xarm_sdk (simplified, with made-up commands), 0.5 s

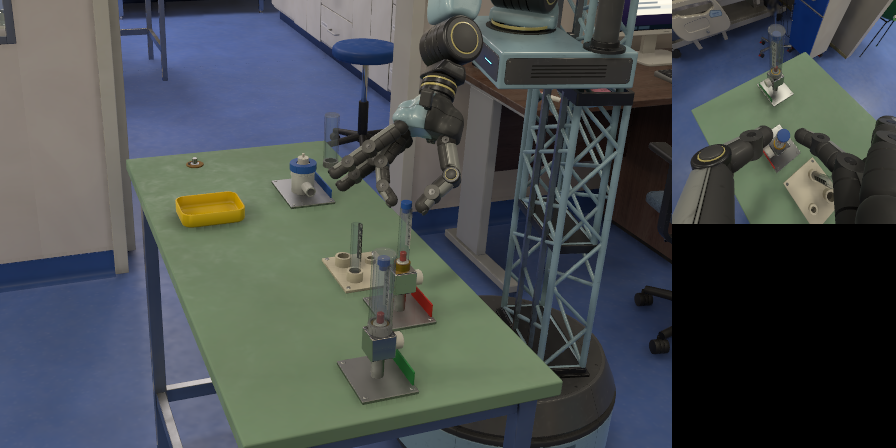R 461 716 211, 33 57 -75, 89 -45 5, 28, tips 0 -27 176, 30 119 162, 0 25 178, -30 119 162. Camera 759 2028 791, -12 -90 -43, -99 12 3
arm.set_servo_cartesian([461.3, 715.5, 210.9, 176.0, -41.0, 66.2])
arm.set_gripper_position(158)
arm.move_thumb(0.0, -26.9, 175.6)
arm.move_index(30.3, 119.2, 161.9)
arm.move_middle(0.0, 24.7, 178.1)
arm.move_ring(-30.3, 118.8, 162.2)

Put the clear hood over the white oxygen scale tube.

arm.set_servo_cartesian([463.9, 691.2, 250.6, 183.4, -33.1, 66.5])
arm.set_gripper_position(304)
arm.move_thumb(0.0, -39.6, 175.6)
arm.move_index(30.3, 124.6, 156.7)
arm.move_middle(0.0, 38.3, 178.1)
arm.move_ring(-30.3, 124.9, 157.1)
